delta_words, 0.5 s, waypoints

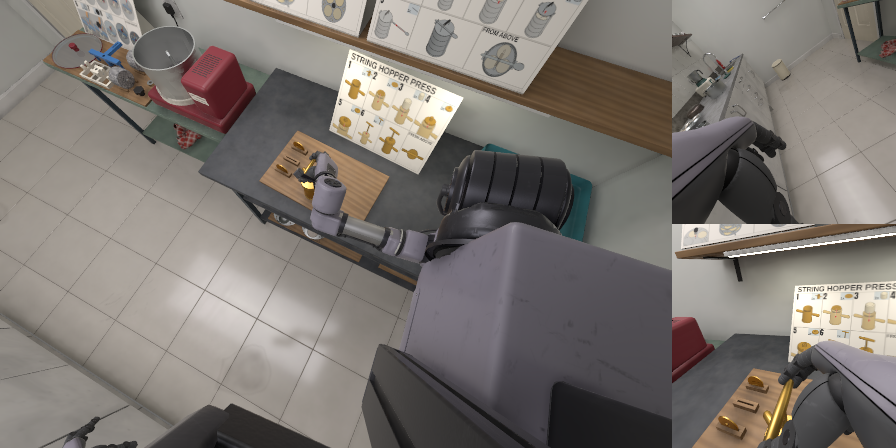R -88 698 415, -57 77 30, 47 0 89, 69, tips 15 6 125, 24 87 126, 5 93 125, -11 41 61, -27 37 55. L -551 741 -303, 0 100 0, 94 0 -34, 96, tips 15 12 123, 26 -105 124, 5 -106 125, -16 -106 122, -40 -102 103. Base. Camera 892, 0 95 31, 100 0 0

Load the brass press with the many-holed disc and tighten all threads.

R left 3 down 4 cw 25 close 15t500521499i499495500m500485499r500500497l500501497 L left 1 near 1 B500500500
